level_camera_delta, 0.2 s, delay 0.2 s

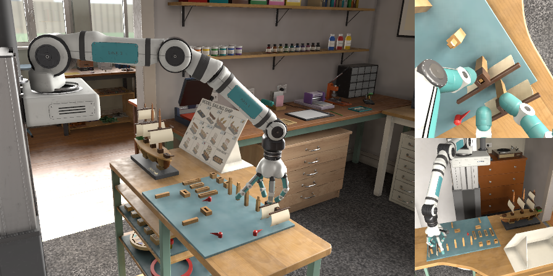R 229 609 1191, 0 100 0, 52 0 -85, 36, tips 0 -26 147, 112 -37 129, 15 21 147, -15 21 146, -111 -36 131. Base. Camera 703, 0 31 95, 100 -2 0

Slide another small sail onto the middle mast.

R501500502500500500501i500500500m500500500r500500500l498499498
